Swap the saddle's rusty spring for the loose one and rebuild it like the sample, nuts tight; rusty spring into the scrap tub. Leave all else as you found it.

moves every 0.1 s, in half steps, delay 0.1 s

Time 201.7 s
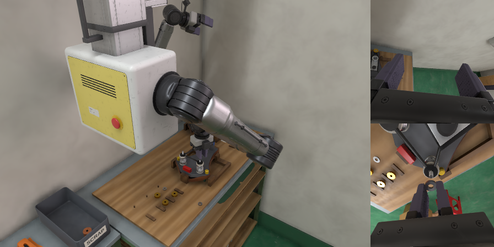C530 R519700514500600500588500548017e572647452 L525571597583539540556451433094e448625572

R500512500
R500512500
R500512500
R500512500
R500512500
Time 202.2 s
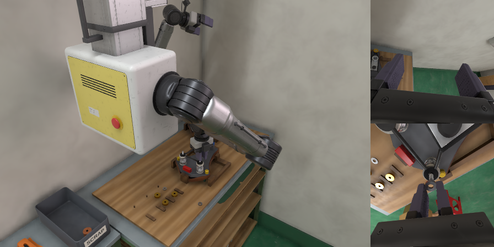C530 R519703514500600500588500548017e571648451 L525571597583539540556451433094e448625572

R500512500
R500512500
R500512500
R500510500
R500508500
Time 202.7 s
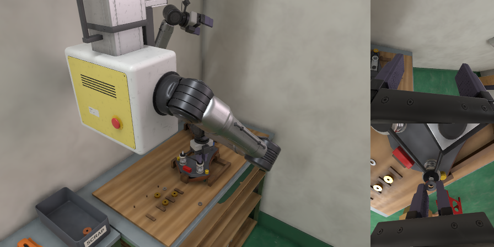C530 R519706514500600500588500548017e570649451 L525571597583539540556451433094e448625572

R500508500
R500510500
R500512500
R500512500
R500512500
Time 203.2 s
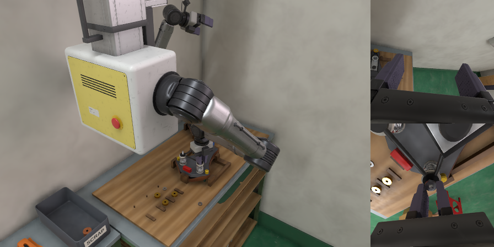C530 R519708514500600500588500548017e569650451 L525571597583539540556451433094e448625572

R500512500
R500508500
R500504500
hold
hold
hold
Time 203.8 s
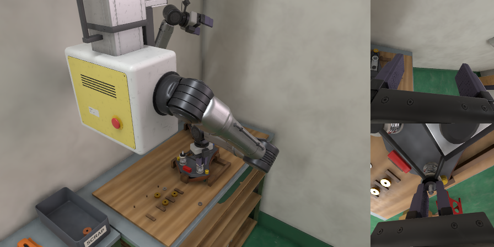C530 R519711514500600500588500548017e569651450 L525571597583539540556451433094e448625572

R500500500500500500510
R500500500500500500509
hold
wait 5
R500492500
R500482500
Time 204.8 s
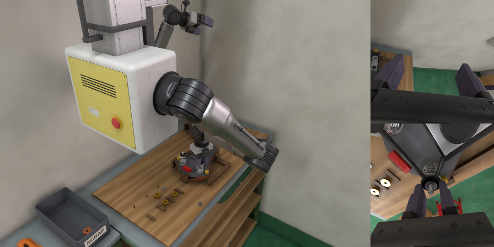C530 R519711514500600500588500548026e569651450 L525571597583539540556451433094e448625572

R502470500
R500464500500498500515
R498458498500488500500
R493458495500476500500
R486466489500468500500e514478515
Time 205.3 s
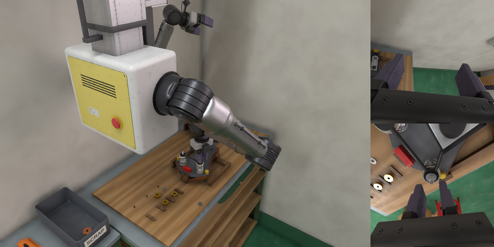C530 R519703514500600500586500551026e571648451 L525571597583539540556451433094e448625572

R475480481500464500500
R464496473500460500500
R457512468498460500500
R455524468498460500500
R457532466500460500500
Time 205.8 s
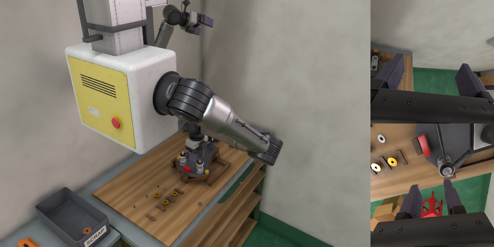C530 R512699508500600500566500575041e572646454 L525571597583539540556451433094e448625572

R457536466500460502500
R457538466500462502500
R459540470500462500500
R461542469500460500500
R461542471500460500500
